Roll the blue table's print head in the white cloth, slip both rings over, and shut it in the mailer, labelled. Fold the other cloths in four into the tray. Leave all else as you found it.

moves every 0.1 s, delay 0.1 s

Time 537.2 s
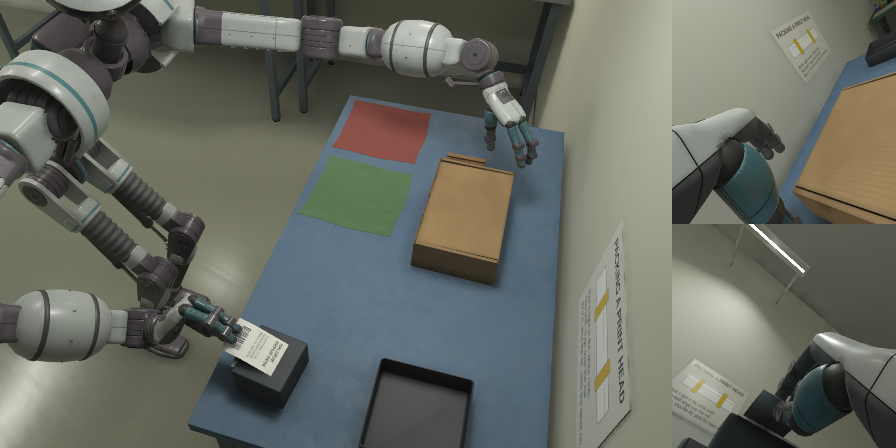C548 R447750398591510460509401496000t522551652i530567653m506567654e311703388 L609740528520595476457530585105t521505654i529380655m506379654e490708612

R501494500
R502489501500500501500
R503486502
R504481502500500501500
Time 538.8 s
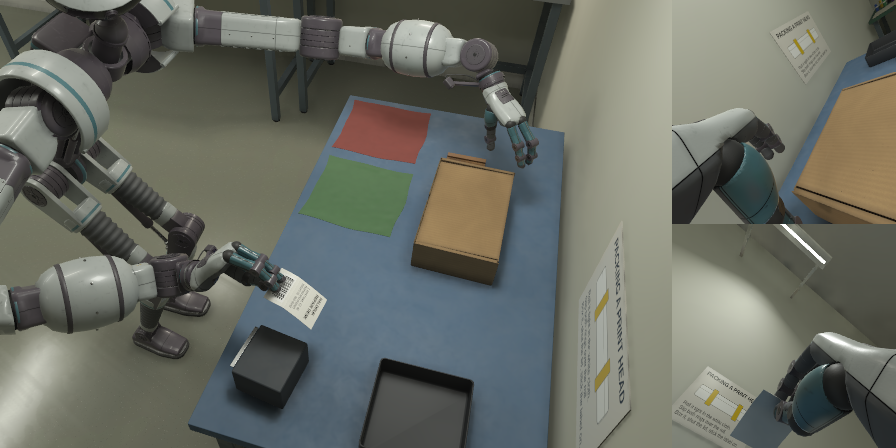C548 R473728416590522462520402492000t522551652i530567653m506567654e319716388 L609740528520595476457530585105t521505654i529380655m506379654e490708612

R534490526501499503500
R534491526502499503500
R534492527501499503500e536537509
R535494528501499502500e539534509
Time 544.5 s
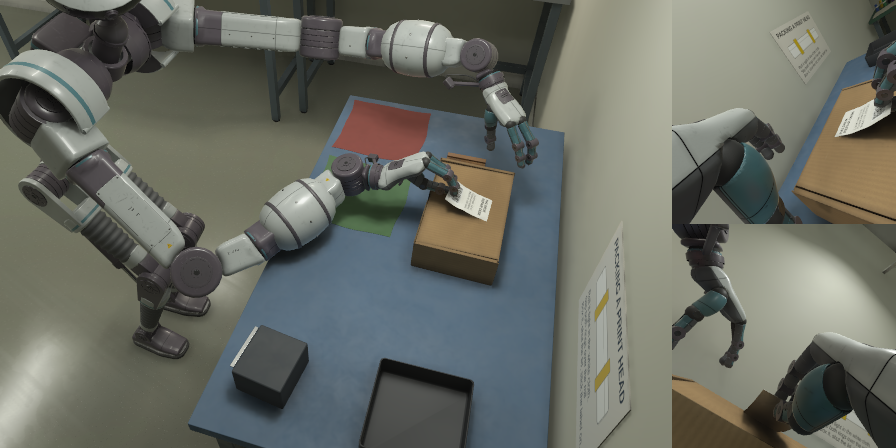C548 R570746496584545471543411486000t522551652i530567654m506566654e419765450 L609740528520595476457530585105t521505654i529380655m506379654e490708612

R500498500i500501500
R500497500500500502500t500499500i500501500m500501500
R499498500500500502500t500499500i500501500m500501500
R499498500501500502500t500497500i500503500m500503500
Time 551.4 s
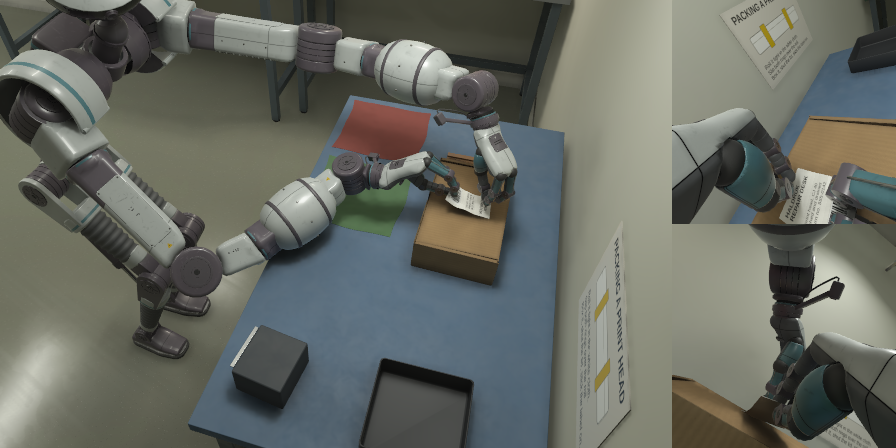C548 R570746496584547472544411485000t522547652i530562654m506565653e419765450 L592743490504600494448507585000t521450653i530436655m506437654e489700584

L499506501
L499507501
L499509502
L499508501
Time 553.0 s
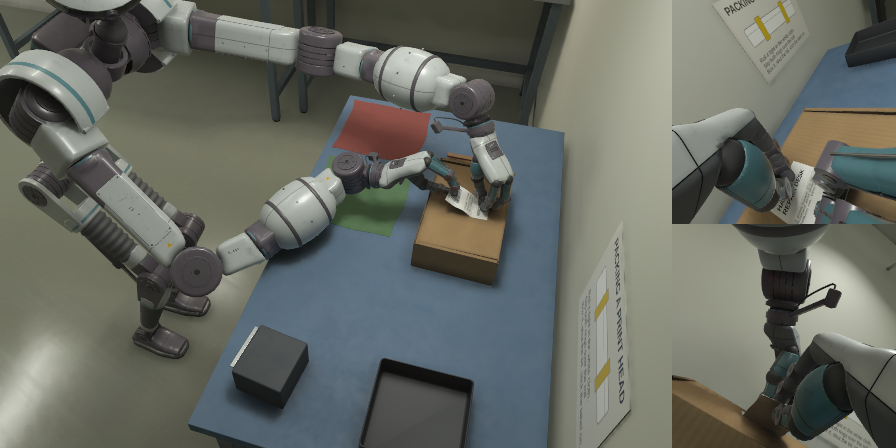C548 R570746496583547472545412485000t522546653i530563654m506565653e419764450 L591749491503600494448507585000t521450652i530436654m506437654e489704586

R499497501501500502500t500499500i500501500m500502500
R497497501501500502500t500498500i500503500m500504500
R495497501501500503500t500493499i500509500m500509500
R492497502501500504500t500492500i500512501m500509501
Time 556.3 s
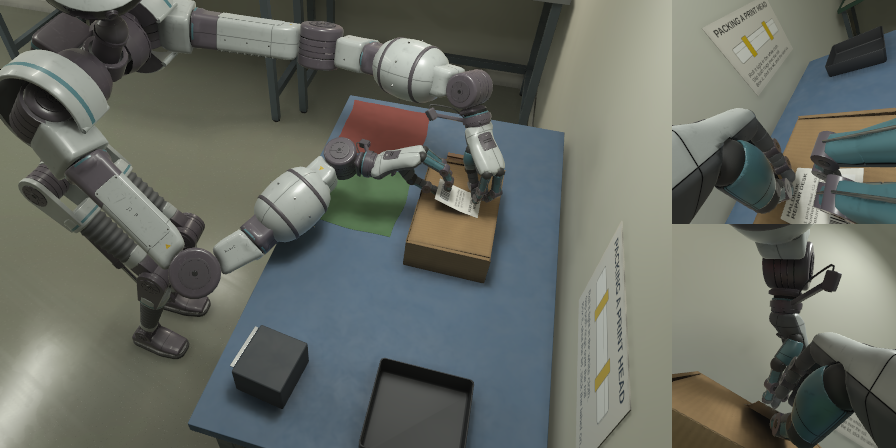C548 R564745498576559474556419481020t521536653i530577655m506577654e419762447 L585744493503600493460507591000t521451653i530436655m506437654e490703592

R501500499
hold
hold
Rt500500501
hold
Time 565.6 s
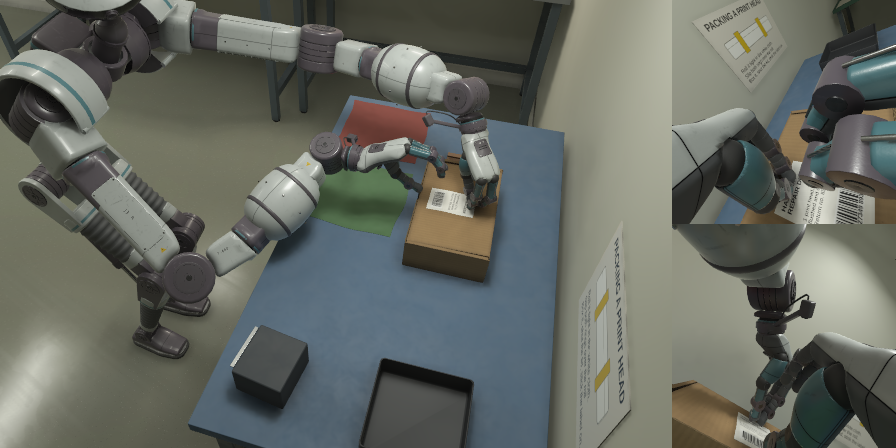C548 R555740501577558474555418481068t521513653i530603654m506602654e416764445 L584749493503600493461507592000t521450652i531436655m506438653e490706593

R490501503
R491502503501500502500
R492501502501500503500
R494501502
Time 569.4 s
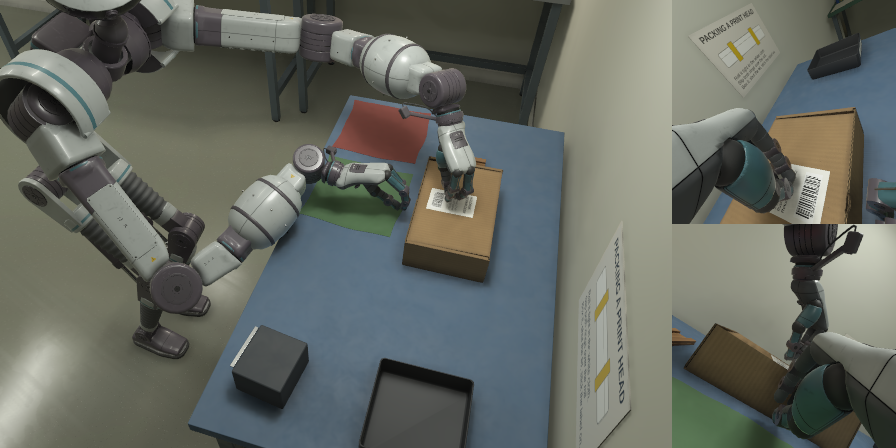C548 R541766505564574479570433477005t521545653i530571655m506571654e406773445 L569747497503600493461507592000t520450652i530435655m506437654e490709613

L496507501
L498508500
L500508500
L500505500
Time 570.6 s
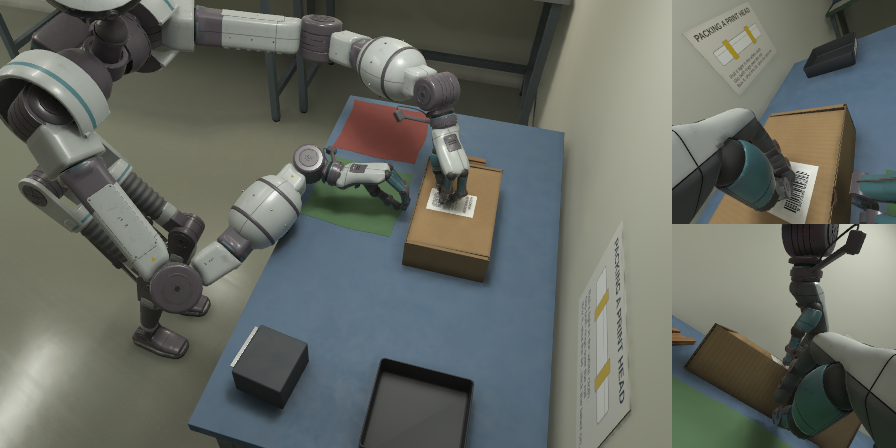C548 R541766505564574478570433477005t521545653i530571655m506571654e406773445 L567749498503600494461507592000t520449652i530436655m506437654e489710615

L494492502m500500501
L491495503
L489498504
L488501504m500500499
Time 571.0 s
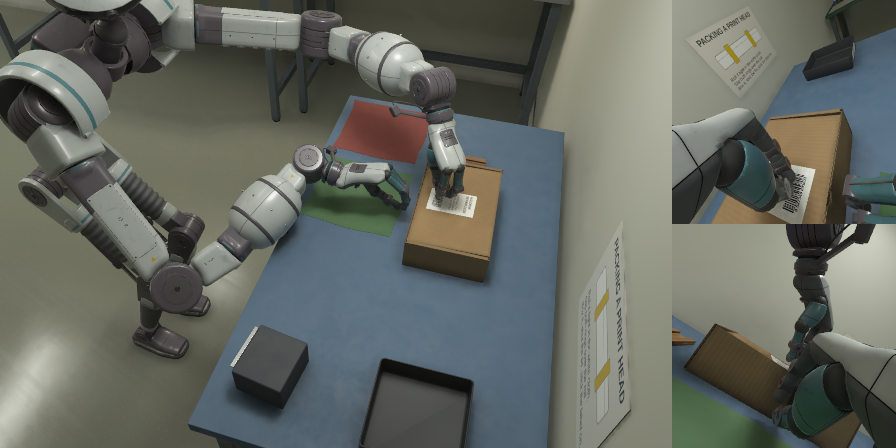C548 R541766505564574479570433477005t521545653i530571655m506571654e407773445 L564746499503600494461507592000t520450653i530436655m506437655e489709618

L490503502
L494506502
L498507501
L499508500
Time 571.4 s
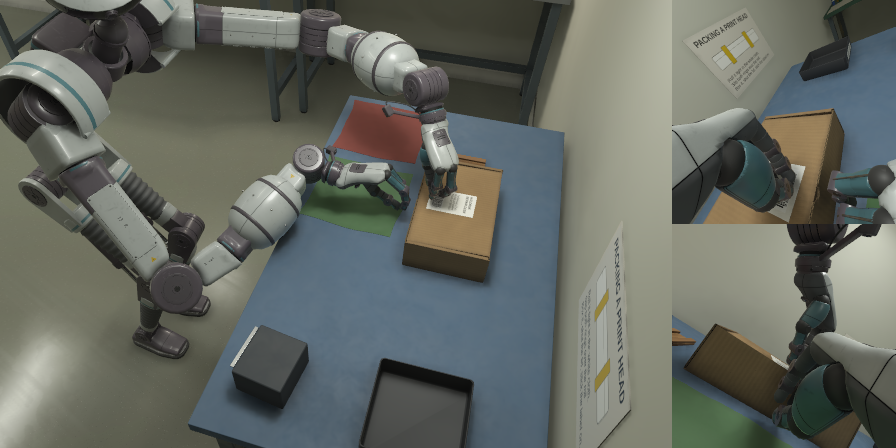C548 R541766505564574479570433477005t521545653i530571655m506571654e407773445 L561748500503600494461507592000t520450653i530436655m506436654e489710621

L500507499
L500505500
L500502500
Lt502495499i500504499m500501500
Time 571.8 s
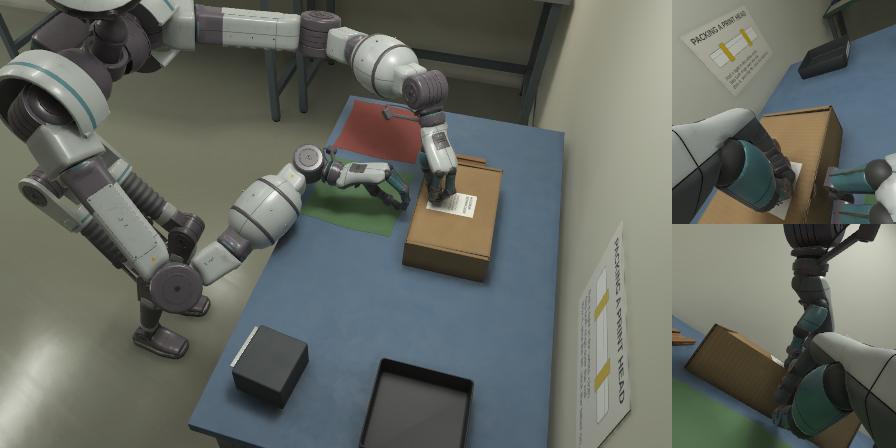C548 R540766505564574478570433477005t521545653i530571655m506571654e407773445 L561750500503600494461507592000t520450652i530436655m506437654e488711621

Lt502495498i500504498
hold
Lm500501499
Lt501496499
R500500500 Lt501498500i500502500m500501500
hold
Lt501496499i500504499
hold
L501503499
L502503499
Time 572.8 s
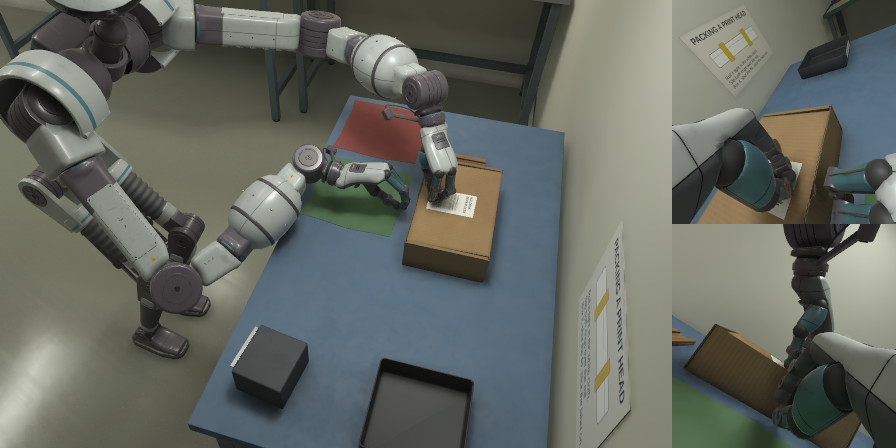C548 R540766505564574478570433477005t521545653i530571655m506571654e407773445 L561750500503600494461507592000t520449652i531436655m506437654e488711621

L504502498
L507502498t501496498
L509502497
L510502498
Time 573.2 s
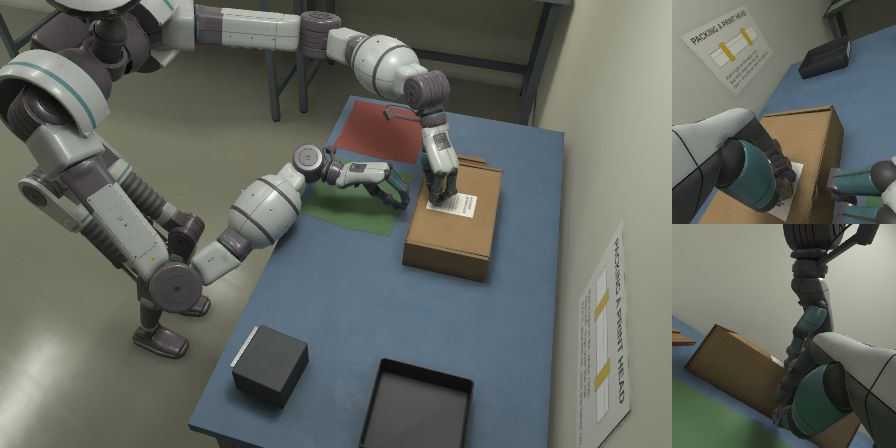C548 R540766505564574478570433477005t521545653i530571655m506571654e406773445 L562750499503600493461507592000t521449652i531436655m506437654e489711619

L510502497i499503499
L510502497
L509502497i500502499
L509502498
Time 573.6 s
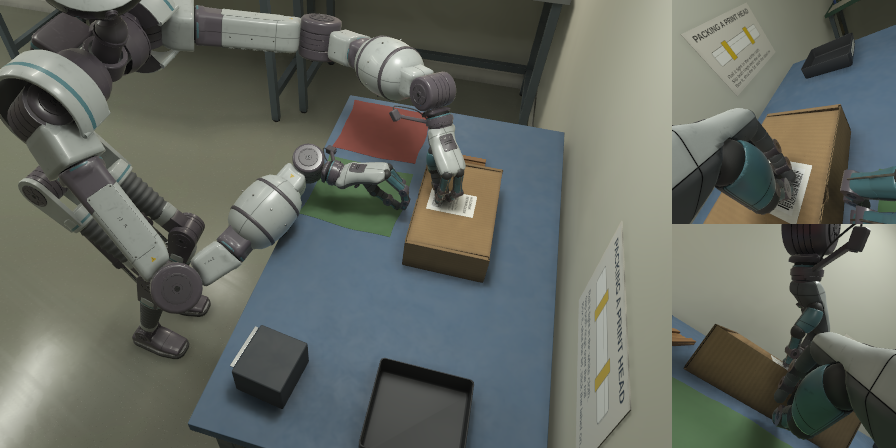C548 R540766505564574478570433477005t521545653i530571655m506571654e407773445 L566750498503600493461507592000t521450652i530436655m506437654e489711615

L508502498t500497499e500496496
L506502499
L504502499
Lt501496499i499503498
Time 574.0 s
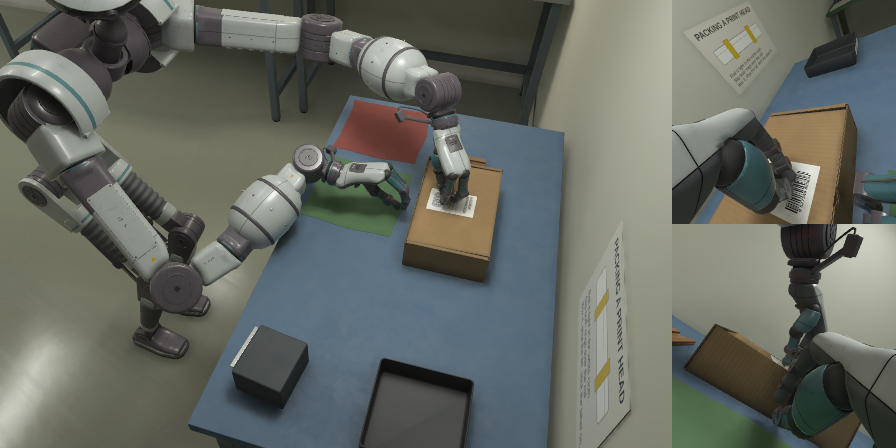C548 R540766505564574478570433477005t521545653i530571655m506571654e407773445 L568750498503600493461507592000t521449652i531436655m506437654e489710613

hold
Li499504499
hold
hold
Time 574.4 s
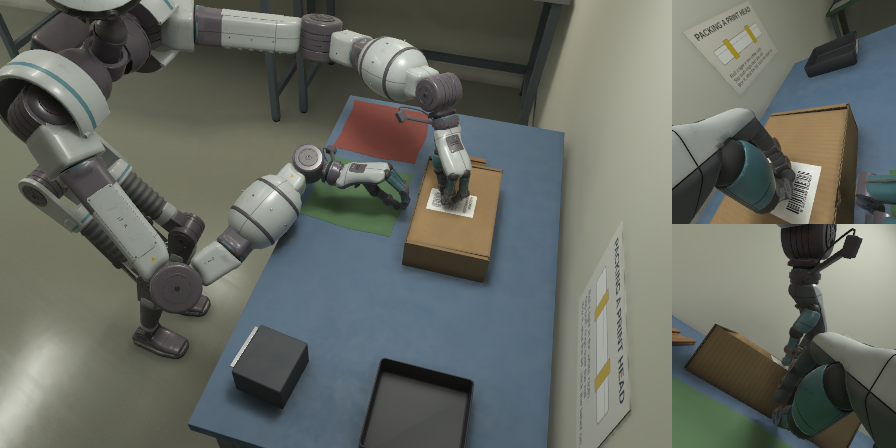C548 R540766505564574478570433477005t521545653i530571655m506571654e406773445 L568750498503600494461507592000t521449652i530436654m506437654e489710613

L502502500t501495499i499505498
L504502499
L506502499i500504498
L508502498t501499500i500501500m500499500
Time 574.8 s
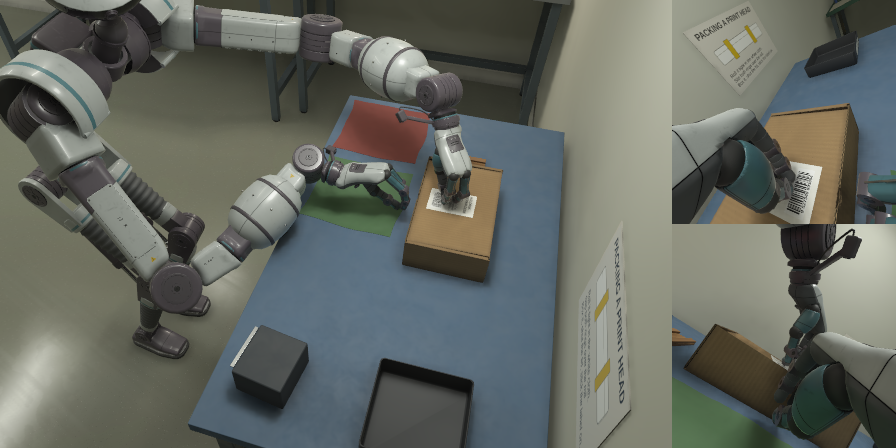C548 R540766505564574478570433477005t521545653i530571655m506571654e406773445 L569750497503600493461507592000t520449652i530436654m506437654e490709612

L509502498
L509502497
L509503497t501496498i500504498m500501499
L510503497
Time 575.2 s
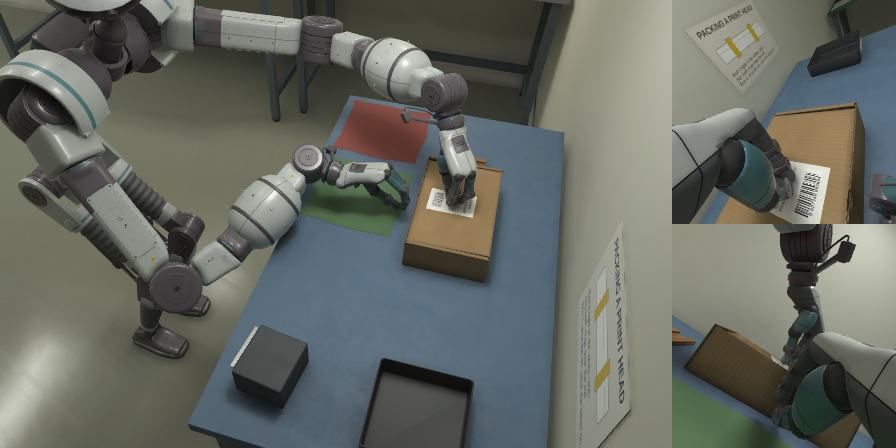C548 R540766505564574478570433477005t521545653i530571655m506571654e407773445 L572749496503600493461507592000t521450652i530435655m506436654e490709608

L511503497t501496499
L511502497
L510502497t500497499
L510503498
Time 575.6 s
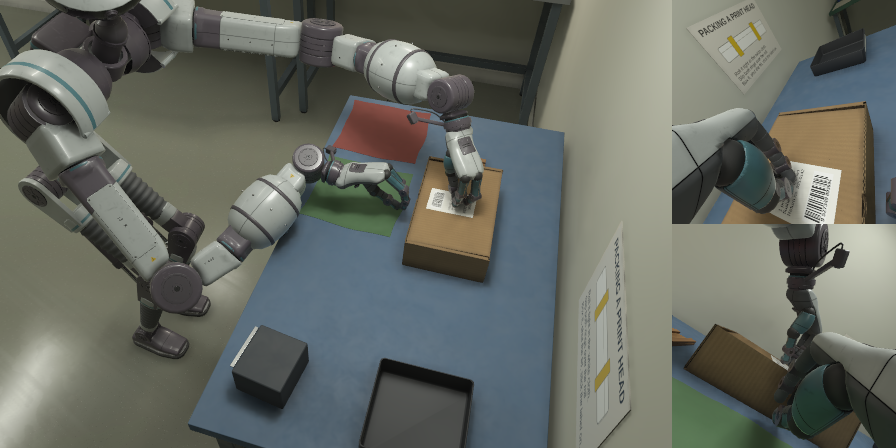C548 R540766505564574478570433477005t521545653i530571655m506571654e407773445 L576749495502600493461507592000t521449652i530435654m506437653e490709604

L510503498i500503499
L510503497
L509503497
L509503498
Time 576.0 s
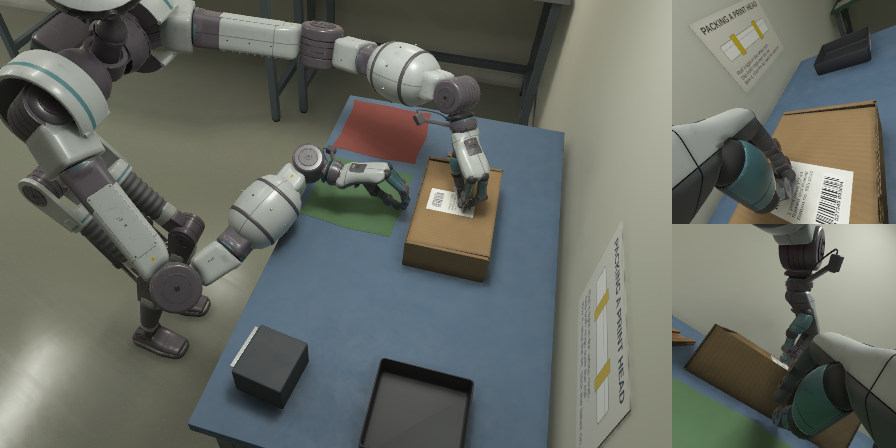C548 R540766505564574478570433477005t521545653i530571655m506571654e407773445 L579749494502600493461507592000t521449651i531435654m506437653e490708599

L507503498
L505503499t500498499
L503503500
hold
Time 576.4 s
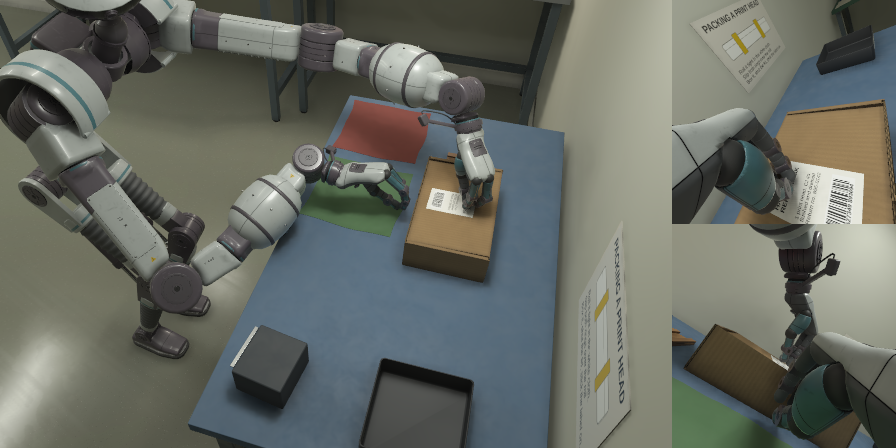C548 R540766505564574478570433477005t521545653i530571655m506571654e407773445 L581749494503600493461507592000t521449651i531435654m506437653e490707597

hold
R501501500500500501500 L502501500t500497499
R502501499 L502499501
R504500499501500502500 L502495501t501496500i499504499
R506499498501500502500 L501490502
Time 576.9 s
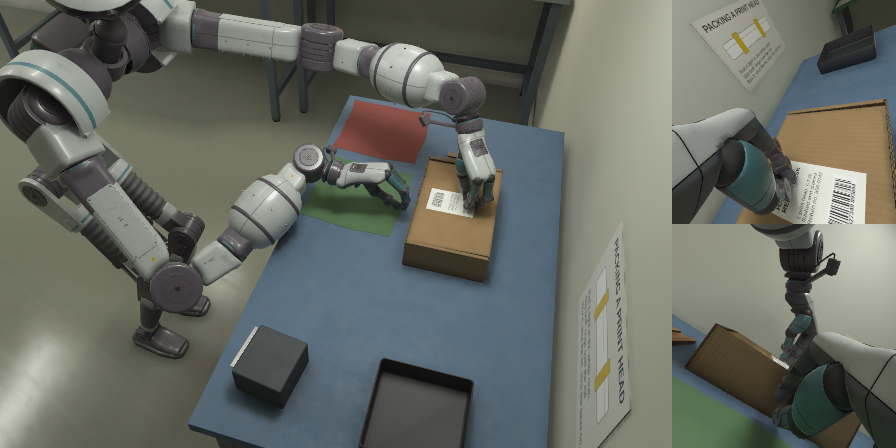C548 R541766505563575479571433477005t521545653i530571655m506571654e407772445 L582749494503600494461507592000t520449651i531436654m506437653e490707597

R507498498501500503500 L501486503
R507500498501500503500 L501486504499499499500
R507499498501500502500 L501487507499497499500t501499500i500502499m500500501
R507499498501500502500 L501489510498496499500t501500500e501495519
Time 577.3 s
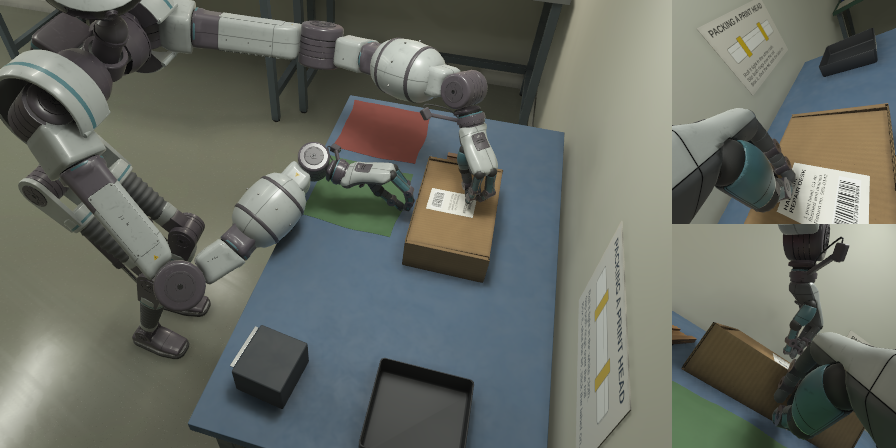C548 R543766505560577480573437476005t521545653i530571655m506571654e409771446 L582744495504600493460508591000t520449652i530435655m506437653e490705599

R507499497 L500489514497495499500
R508499497500500502500 L500489516497495499500
R508500497500500502500 L499490516497495499500
R508500498501500502500 L500490515497494498500
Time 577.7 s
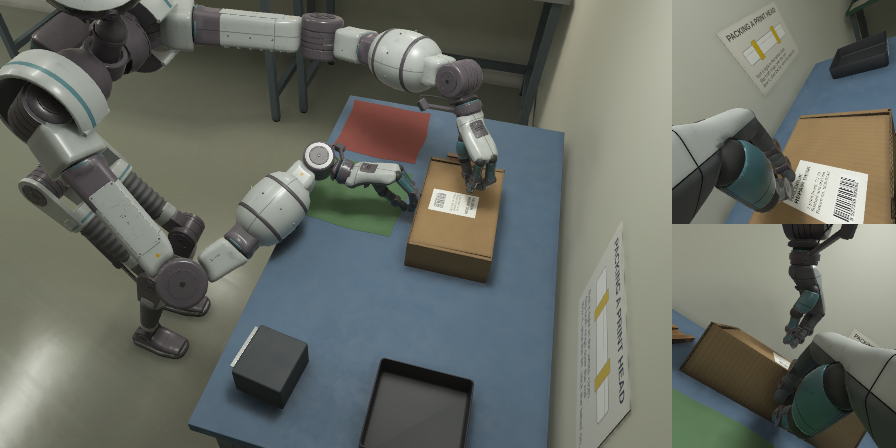C548 R546765504558579480575438475004t521545653i530571655m506569654e411769446 L582740500506599490454512588000t520450652i530435655m506437654e490704609

R508501498501500502500 L500491516497494498500
R507500498501500502500m500503501e507495500 L500491517497494499500
R507500498e507494499 L499491517497495499500
R507500498500500501500e505495500 L498492517497495499500
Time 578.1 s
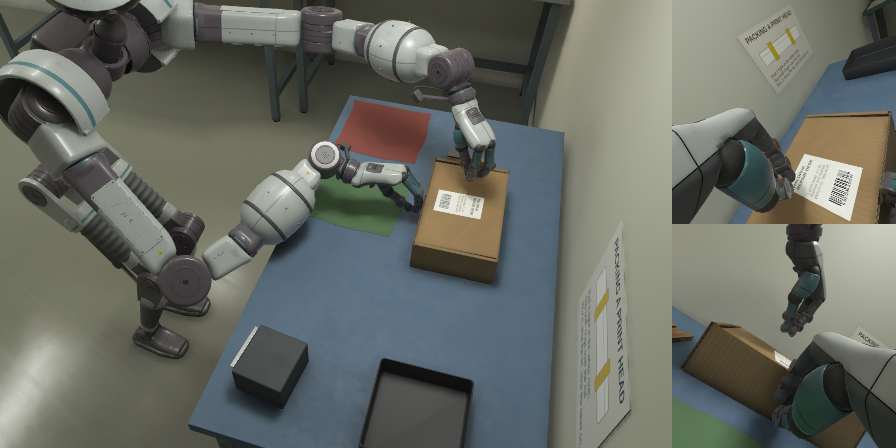C548 R549765503556580481576441474005t521545653i530571655m506570654e413768446 L582736507509599486447516583000t520450652i530435655m506437654e490705619

R506500498500500501500m499503502 L497491516497495498500
R505499498501500502500 L497492517498494498500
R505500498 L497494517498495499500
R506500498 L497493517498495499500
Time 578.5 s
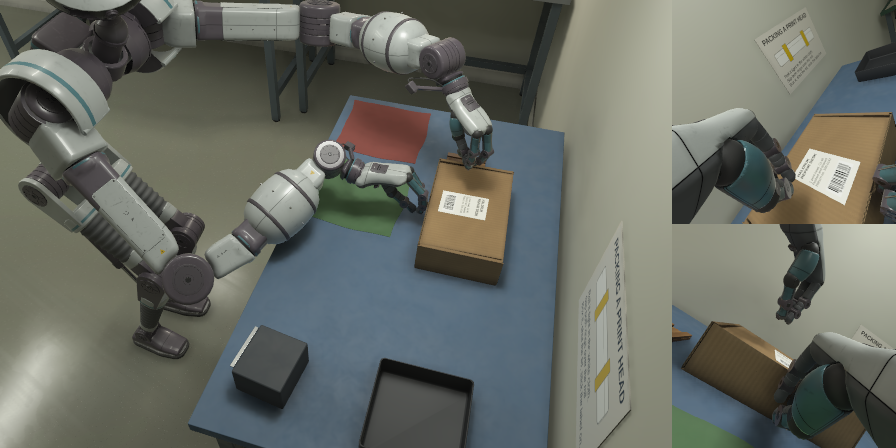C548 R551765502555582482577442474005t521545653i530571655m505571655e415767447 L581732513513598484442521579000t520450652i530435655m506437654e488705629

R505501498500500501500m500502500 L497493517498495499500e495496523
R505500498 L497493517498495499500
R505500499500500501500m501502500 L497493516498495499500
R505500499 L498494515498496499500
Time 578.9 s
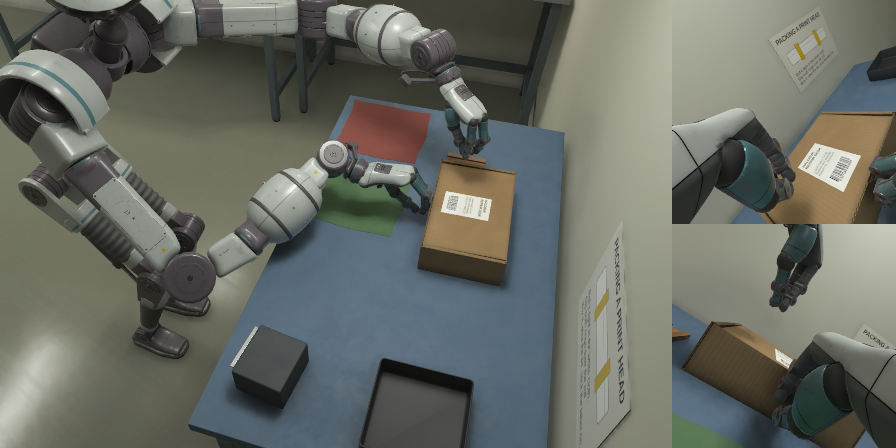C548 R553765502554582482578443474005t521545653i530571655m505571654e416766447 L580729520516597482437524574000t520450652i530435655m506437654e486704637

R504500499500500501500 L498495511499497499500
R503500499 L499497508499498499500
hold
hold
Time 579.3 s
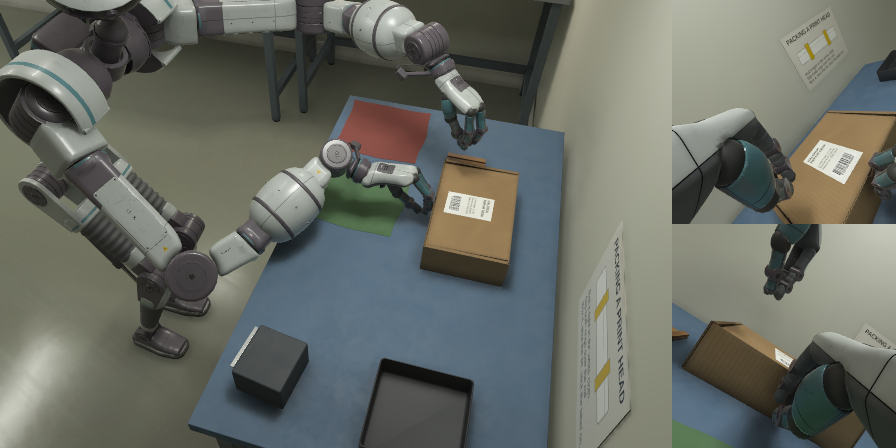C548 R554765501553583481578444473005t521545653i530571655m506571654e417766448 L579727524518596481434526571000t520450652i530436655m506437654e485704642

hold
Rm499502501 Lt501498500
hold
R499499500500499500500
R495497501500498500500
R489494502500496499500m500501501
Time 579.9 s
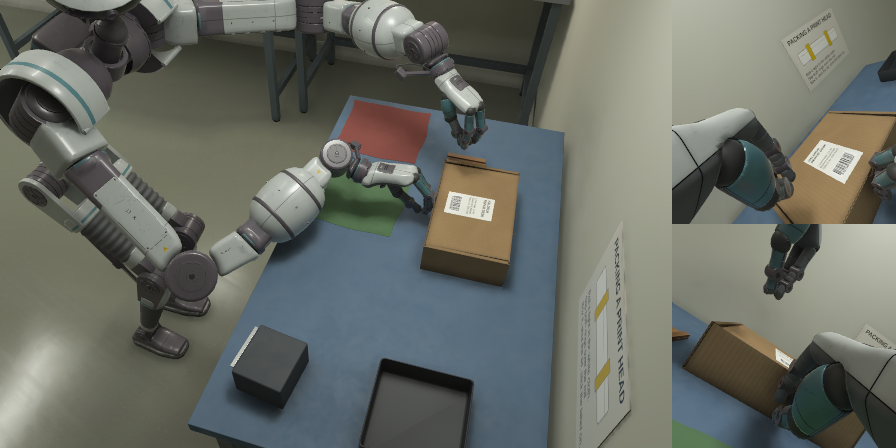C548 R553765502554582482578443475006t521545653i530571655m505572655e416766447 L579728524518596481434526571000t520449653i530435655m506437654e485704642

R483491504500493497500m500499500
R479489505500491497500e484499479
R478487506499491497500e484497478
R480489505499492497500m500499499e487497481
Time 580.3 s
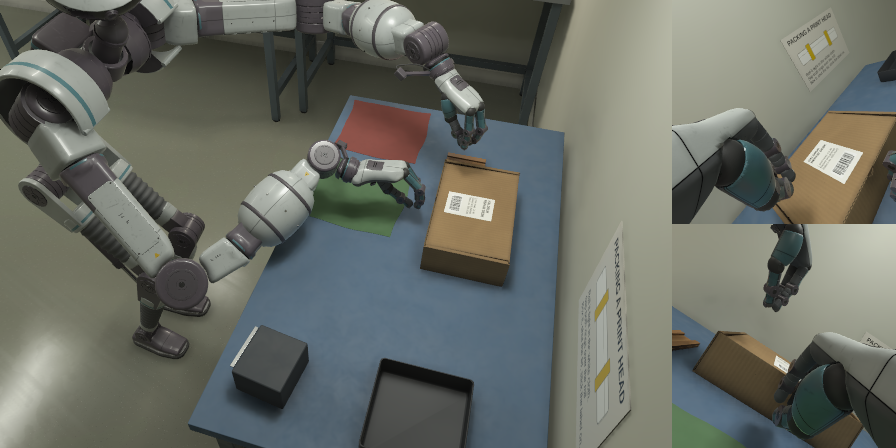C548 R546760504559580487578440483005t521545653i530571655m505572655e411765440 L579727524518596481434526571000t520449653i530435655m506437654e485704641

R485493504500494498500e489498486
R492497502500496499500
hold
R499500500
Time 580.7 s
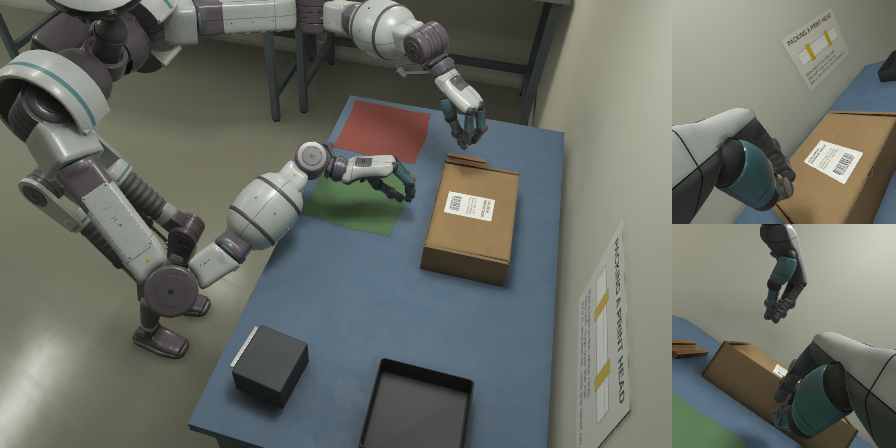C548 R542758505561579490578438488005t521545653i530571655m505571654e408765436 L579727524518596481434526571000t520449653i530435655m506437654e485704642

R500500500
Lt501499499
hold
R500495500e497508511 L500495500e500503497
R500488500e493514522 L500488500e499507494
